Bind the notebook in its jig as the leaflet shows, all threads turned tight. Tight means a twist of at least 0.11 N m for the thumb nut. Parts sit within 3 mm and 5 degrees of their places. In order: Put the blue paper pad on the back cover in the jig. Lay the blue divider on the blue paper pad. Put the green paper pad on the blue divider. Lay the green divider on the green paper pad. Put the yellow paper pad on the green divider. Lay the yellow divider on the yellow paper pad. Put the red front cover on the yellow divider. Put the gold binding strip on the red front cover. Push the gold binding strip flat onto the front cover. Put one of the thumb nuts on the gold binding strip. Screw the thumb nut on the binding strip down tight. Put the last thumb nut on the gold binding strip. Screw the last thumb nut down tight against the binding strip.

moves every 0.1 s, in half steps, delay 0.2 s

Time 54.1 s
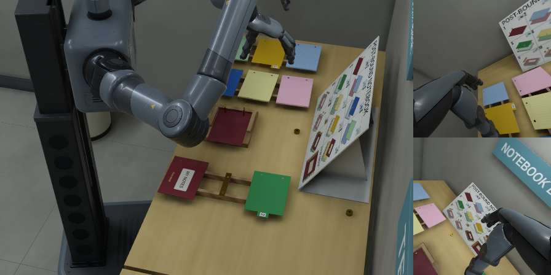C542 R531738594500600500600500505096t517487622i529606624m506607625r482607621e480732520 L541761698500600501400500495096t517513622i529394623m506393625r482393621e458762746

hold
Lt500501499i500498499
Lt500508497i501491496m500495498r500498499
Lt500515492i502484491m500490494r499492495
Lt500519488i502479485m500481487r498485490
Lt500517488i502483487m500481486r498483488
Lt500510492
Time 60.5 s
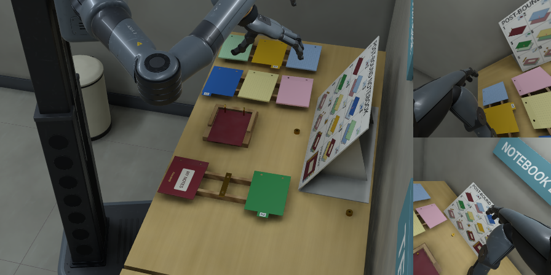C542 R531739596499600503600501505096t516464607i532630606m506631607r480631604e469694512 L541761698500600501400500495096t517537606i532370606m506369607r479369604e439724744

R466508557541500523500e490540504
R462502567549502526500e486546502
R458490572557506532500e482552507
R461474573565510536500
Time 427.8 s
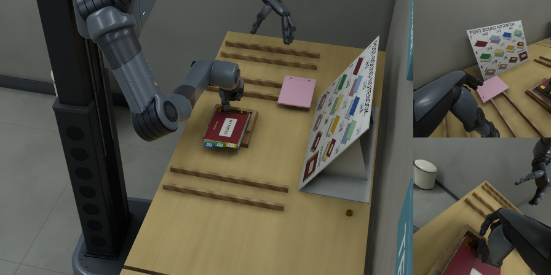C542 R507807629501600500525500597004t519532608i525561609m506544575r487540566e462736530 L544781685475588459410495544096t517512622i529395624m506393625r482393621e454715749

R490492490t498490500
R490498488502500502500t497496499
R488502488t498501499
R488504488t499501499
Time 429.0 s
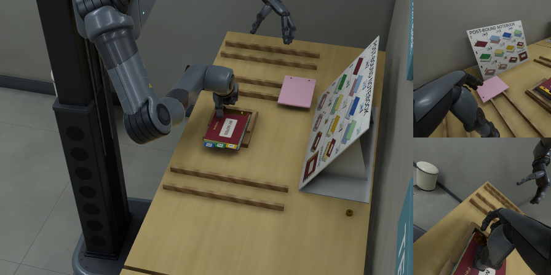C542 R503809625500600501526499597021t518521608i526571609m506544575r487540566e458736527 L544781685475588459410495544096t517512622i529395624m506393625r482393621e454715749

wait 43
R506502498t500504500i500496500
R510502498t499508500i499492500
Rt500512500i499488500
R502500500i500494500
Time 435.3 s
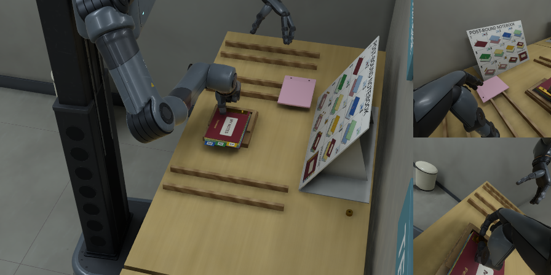C542 R505809628500600501526499597005t518529607i525557608m506544565r487541558e460736529 L544781685475588460410495544096t517512622i529395624m506393625r482393621e454715749

R502502510i499493496m500500499r500501499
R502502508t501504498i500495497
R500502506t500501499i500498499
Rt500499500i500501500m500500501r500499500
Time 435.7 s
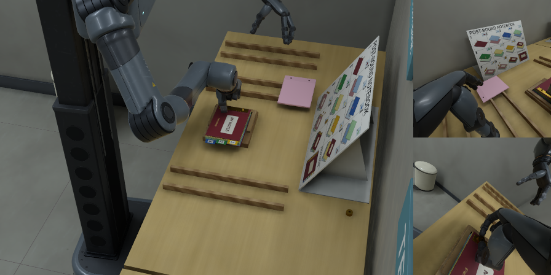C542 R505809630500600501526499597005t517530607i525557609m506545564r486543557e461737530 L544781685475588460410495544096t517512622i529395624m506393625r482393621e454715749

Rt500498500
Rt500497500i500502500
Rt500497500i500503500
R500500500t501494500i501508500m500500501r500500502
Rt500492501i501510500m500499505r500499505
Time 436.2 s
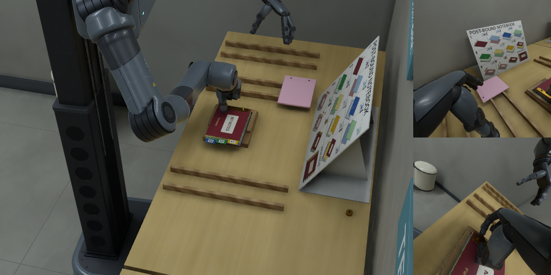C542 R505809630500600501526499597008t517527607i525559609m506545564r487542557e461738531 L544781685475588459410495544096t517512622i529395624m506393625r482393621e454715749

Rt500496500m500500506r500499507
Rt500501500m500500506r500499506
Ri500502500m500500505r500499505
Rm500499504
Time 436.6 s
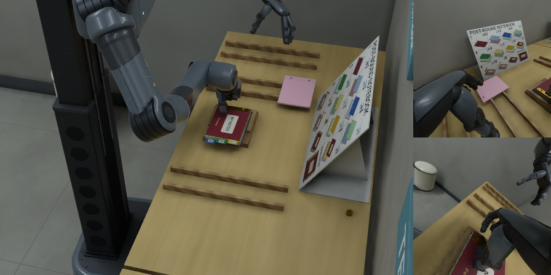C542 R505809630500600501526499597020t517520607i526568609m506544570r487541562e461738531 L544781685475588459410495544096t517512622i529395624m506393625r482393621e454715749

Rr500500502
hold
Rm500500501
hold
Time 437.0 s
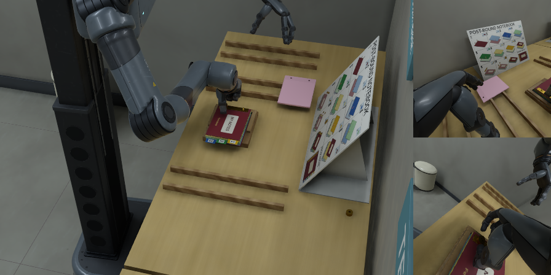C542 R505809630500600501526499597017t518523607i526570609m506543575r487540567e461738531 L544781685475588459410495544096t517512622i529395624m506393625r482393621e454715749

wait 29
R500500500500476500500t500498500i500501500
R500500502500450500500
R502500500498428500500i500501500e605432516
R502500500498412502500e605434536
R500496502498406502500
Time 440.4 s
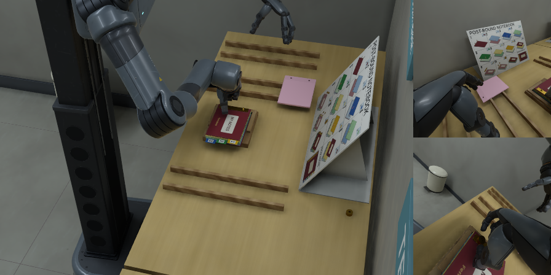C542 R505809630500600501507499600019t517522607i526570609m506543575r487540567e469732531 L544781685476588460410495544096t517512622i529395624m506393625r482393621e454715749

R496496504500404502500
R494496504500402502500
R494496504498404502500
R496498502498404502500
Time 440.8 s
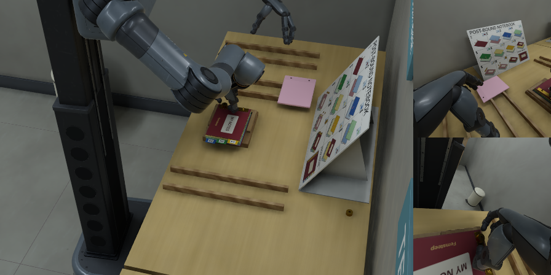C542 R505810631500600501435500576020t517521607i526571609m506543575r487540567e491722545 L544781685475588460410495544096t517512622i529395624m506393625r482393621e454715749

R496498500498406502500
R498498500498420500500e525488573
R498500500498438500500
R498500498498464500500
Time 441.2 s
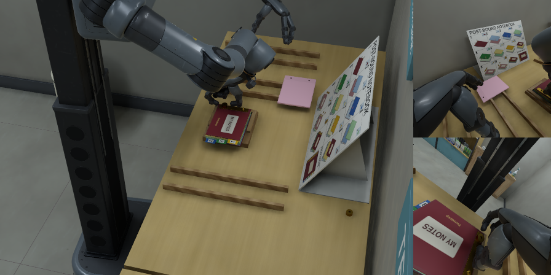C542 R504809632500600501401500516020t517521607i526571609m506543575r487540567e497720562 L544781685475588460410495544096t517512622i529395624m506393625r482393621e454715749

hold
hold
hold
hold
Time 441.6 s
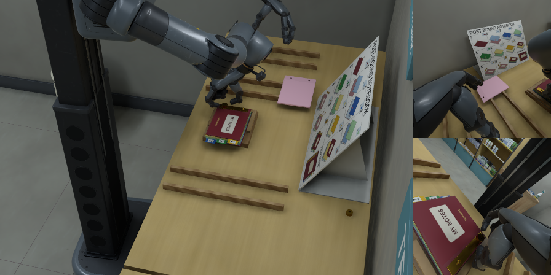C542 R503809631500600500400500493020t517521607i526571609m506543575r487540567e498719566 L544781685475588459410495544096t517512622i529395624m506393625r482393621e454715749

hold
hold
hold
hold
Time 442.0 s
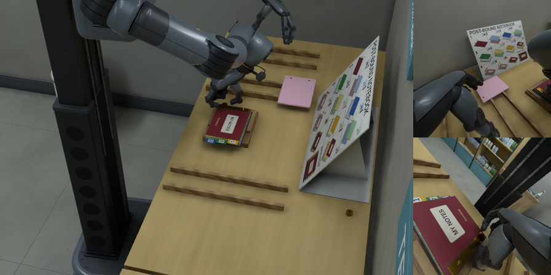C542 R503809631500600500400500493020t517521607i526571609m506543575r487540567e498719566 L544781685475588459410495544096t517512622i529395624m506393625r482393621e454715749

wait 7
R498500500t500501500i500499500
R496502498t500507500i500493500
Rt500512500i499488500
hold
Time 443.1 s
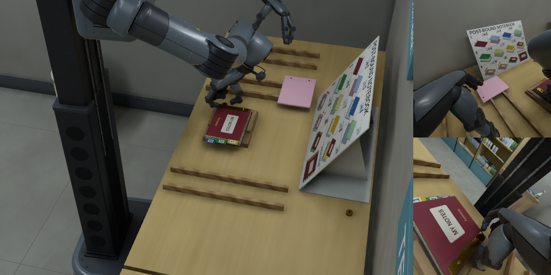C542 R503809631500600500400500493019t517522607i526570609m506543575r487540567e498719566 L544781685475588459410495544096t517512622i529395624m506393625r482393621e454715749

Rt500507500i500495500
Rt500494500i500500499
Rt501496499i500498498m500500498r500500499
Rt501500498i500495497m500500497r500500497
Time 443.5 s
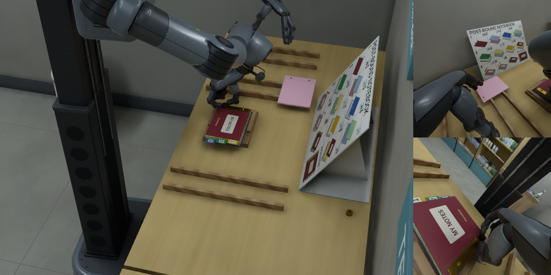C542 R503810631500600500400500493005t517531608i525561609m506543575r487540567e498719566 L544781685475588459410495544096t517512622i529395624m506393625r482393621e454715749

Rt501504498i500494497m500500497
Rt500506498i499493497m500500497r500500497
Rt500503499i500495499m500500497r500500497
R502500500500504500500t500501500i500497500m500500497r500500497
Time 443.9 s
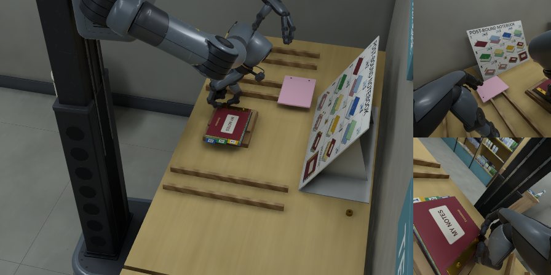C542 R503810631500600500400500493006t518529606i525558607m506544572r487540564e498719566 L544781685475588459410495544096t517512622i529395624m506393625r482393621e454715749

R502500500500526500500m500500497r500500497
R502500500502552500500i500496499m500500497r500500497
R504502498502578500500t500502499i499495498m500500497e482506433
R506502498502596500500t501503499m500500497r500501498
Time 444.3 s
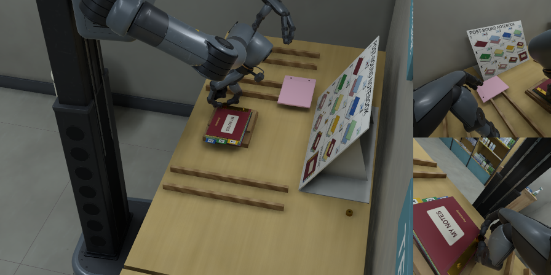C542 R503809631500600500400500507005t517530607i525558608m506544568r487540560e497720561 L544781685475588459410495544096t517512622i529395624m506393625r482393621e454715749

R506502496502602500500t501504499i499494497
R504502496502602500500m500501498r500501499
R504504494500604500500t502504498i500493496r500501499
R502504494500604500500t502507498i499491496r500501499
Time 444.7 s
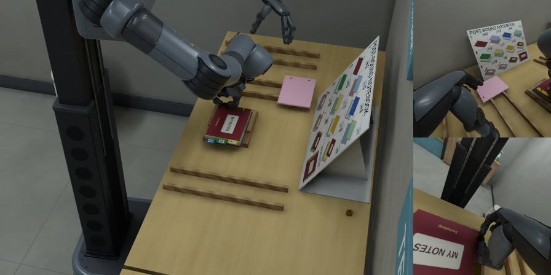C542 R504809631500600500430500571004t517530607i525558608m506544565r487541558e489722543 L544781685475588459410495544096t517512622i529395624m506393625r482393621e454715749

R500504494502598500500r500501499
R498504494504594498500e389568460
R496504496502596498500
R494504498500600500500t502506498i499492496
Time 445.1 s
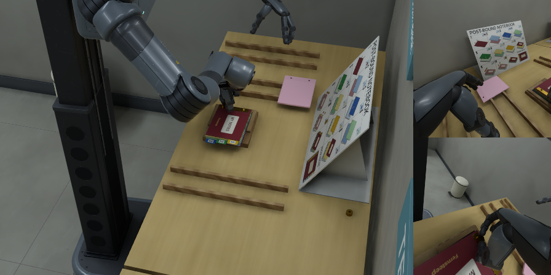C542 R505809630499600500490500600004t517530607i525557609m506545564r486542557e478726532 L544781685475588459410495544096t517512622i529395624m506393625r482393621e454715749

R494504498500602500500t502505498i499493496
R496504496500604498500t502504499i499494497
R496504498500590498500t501502500i500498499
R496504498498572498500t500499500i500501500
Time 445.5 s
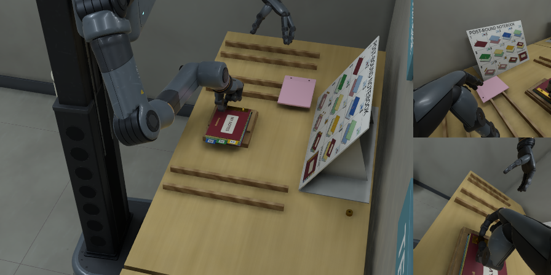C542 R506809629499600501561500579004t516530607i525557609m506545564r486543557e447746535 L544781685475588460410495544096t517512622i529395624m506393625r482393621e454715749

R496504500498546498500
R498504500498520500500t500498500i500502500
R500502500500506500500t500497500i500502500
Rt501494501i501505500m500500501
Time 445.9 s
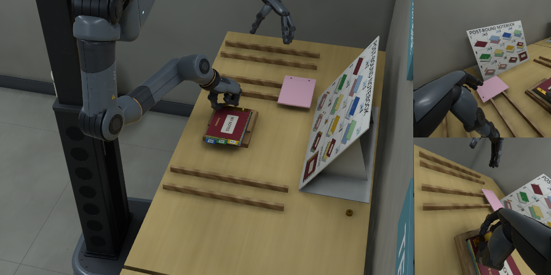C542 R505809628500600501594500535006t516529607i525558609m506545564r486543557e425754551 L544781685475588459410495544096t517512622i529395624m506393625r482393621e454715749

Rt501494501i501508500m500499505r500499505
Rt501498500m500499507
Rt501501500m500499507r500499505
Rm500500506r500499505
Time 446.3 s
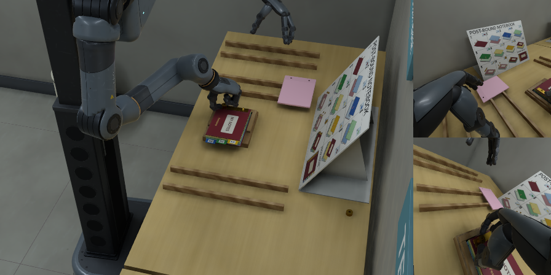C542 R506809628500600501594500534014t516524608i525563609m506544565r487542558e425755551 L544781685475588460410495544096t517512622i529395624m506393625r482393621e454715749

Rt501502500r500499505
hold
Rm500500501
hold
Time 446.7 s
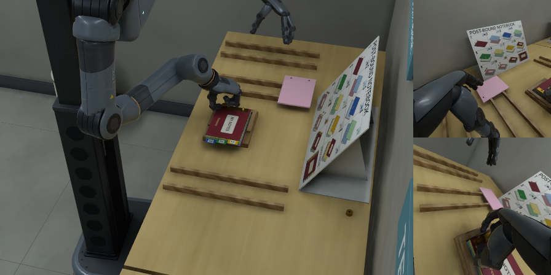C542 R505809628500600501594500534014t517525608i526567609m506543574r487541565e425755551 L544781685475588459410495544096t517512622i529395624m506393625r482393621e454715749

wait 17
R500500500500474500500t500498500i500502500
R500500502498444500500
R502500502500420500500
R502500502500404502500e633438409
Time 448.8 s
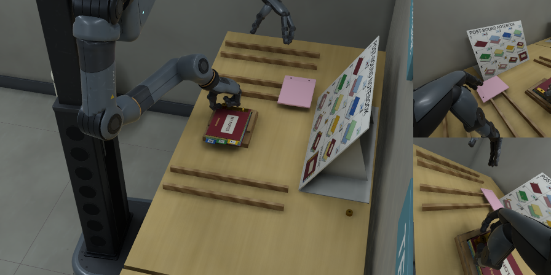C542 R505809628500600501591500541014t517525608i526567609m506543574r487541566e427754549 L544781685475588459410495544096t517512622i529395624m506393625r482393621e454715749

R504500500500396502500
R504498500500398502500
R502498500500402502500
R500498502500404502500
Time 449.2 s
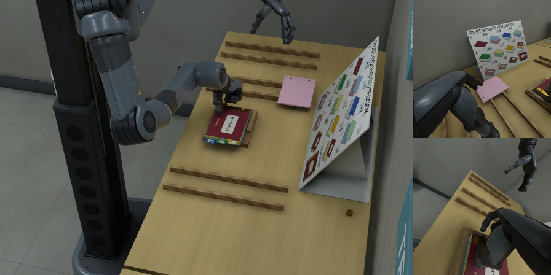C542 R505810629500600500535500594016t517524608i526569609m506543574r487541566e462736530 L544781685475588460410495544096t517512622i529395624m506393625r482393621e454715749

R502498500498404502500e618422546
R500496502498402502500
R494496506500398502500
R494496506500396502500
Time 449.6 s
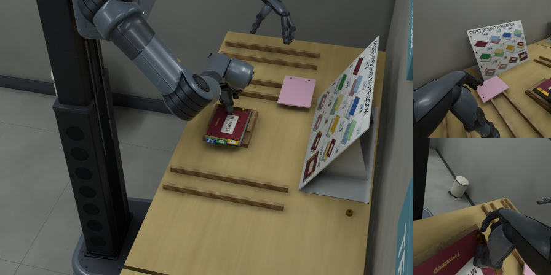C542 R505810630501600499463501593016t517524608i526569609m506543574r487541566e488720538 L544781685475588460410495544096t517512622i529395624m506393625r482393621e454715749

R494498504500394502500
R494498502498396502500
R496498500498408502500e529488585
R496498500498424502500
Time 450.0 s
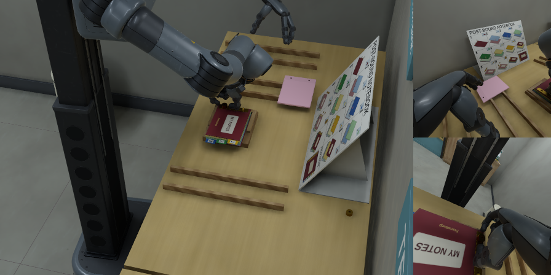C542 R504810631501600501408500540016t517524608i526569609m506543574r487541566e496719556 L544781685475588460410495544096t517512622i529395624m506393625r482393621e454715749

R498498500498454500500
R498500498498482500500
R500500498
hold
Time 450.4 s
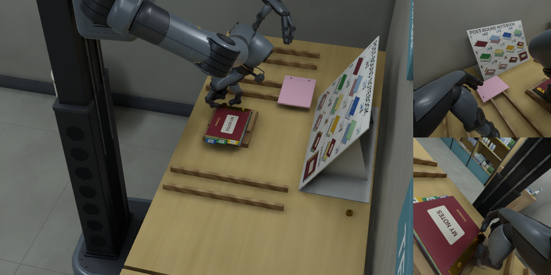C542 R503810631500600501400500495016t517524608i526569609m506543574r487541566e499717566 L544781685475588459410495544096t517512622i529395624m506393625r482393621e454715749

hold
hold
hold
hold
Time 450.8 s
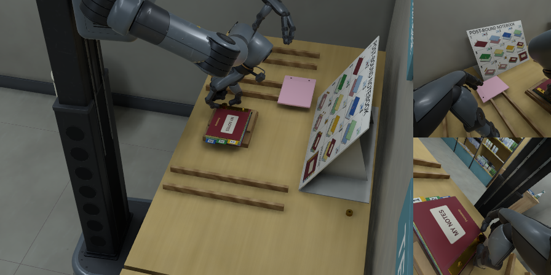C542 R503810631500600500400500493016t517524608i526569609m506543574r487541566e499717566 L544781685475588460410495544096t517512622i529395624m506393625r482393621e454715749

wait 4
Rt500501500i500499500
R498502500t500503499i500497498m500500499r500500499
Rt500502500i500497500m500500501r500500501
Rt500507500i500495500
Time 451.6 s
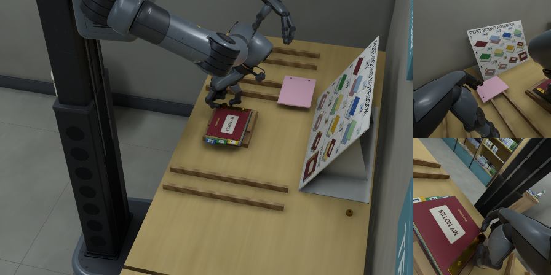C542 R503810631500600500400500493015t517524608i526569609m506543574r487541566e499718566 L544781685475588459410495544096t517512622i529395624m506393625r482393621e454715749

Rt500509501r500500501
Ri500495500
Rt500495500i500495500
R498500498t500496499i500499500
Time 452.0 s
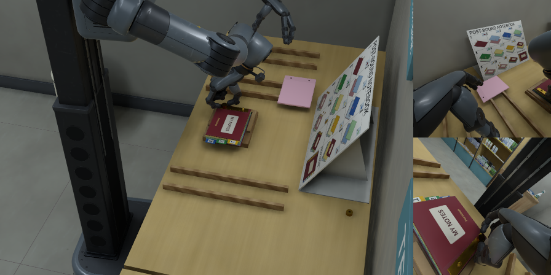C542 R503810631500600500400500493008t517530608i526564609m506543575r487541567e499718566 L544781685475588459410495544096t517512622i529395624m506393625r482393621e454715749

Rt501500498i500498498m500500498r500500498
Rt501504498i500497498m500500497r500500497
Rt501506498i500495498m500500497r500500497
R500500500500504500500t500503499i500498499m500500497r500500497
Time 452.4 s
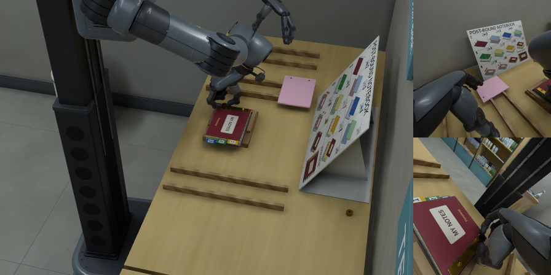C542 R503810631500600500400500493007t517529607i525561608m506543574r487541566e499718566 L544781685475588459410495544096t517512622i529395624m506393625r482393621e454715749

R500500500500526500500i500498500m500500497r500500497
R502500502500552500500m500500497r500500497
R504500500502578500500i500497499m500500497r500500497e484506435
R504500500502596498500t501503499i500497499m500500497
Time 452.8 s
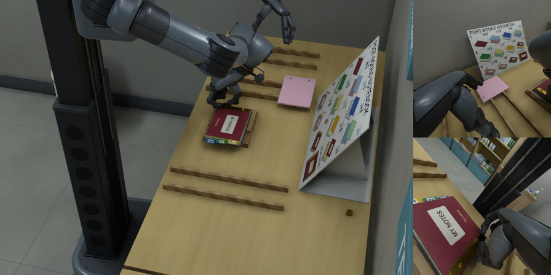C542 R503810631500600500400500508005t517530607i525560608m506544570r487541562e498719562 L544781685475588459410495544096t517512622i529395624m506393625r482393621e454715749

R504500498502602498500t501504499i500496498m500500497r500501498
R504500498502602500500i500496498m500500497r500501498
R506502496502598500500t501505499i499495498r500501498e459500423
R504502496502596498500t502506498i500494497m500501498r500501498
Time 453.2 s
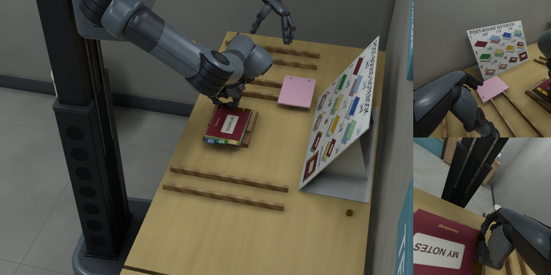C542 R504810631500600500423500564004t517531607i525559608m506544567r487541560e493719548 L544781685475588459410495544096t517512622i529395624m506393625r482393621e454715749

R502502496502592500500e430532440
R498502498502590500500t502507498i500493497m500501498r500501499
R496502500502592498500
R496502500502598498500
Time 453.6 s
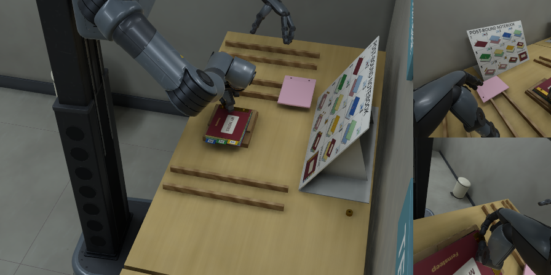C542 R505810630499600500495500600004t517531607i525559608m506545564r486542557e476726531 L544781685475588459410495544096t517512622i529395624m506393625r482393621e454714749

R496502498500602498500
R496502498500602498500
R498502498500594498500t501504499i500496498
R498502500500578498500t501500500i500499500
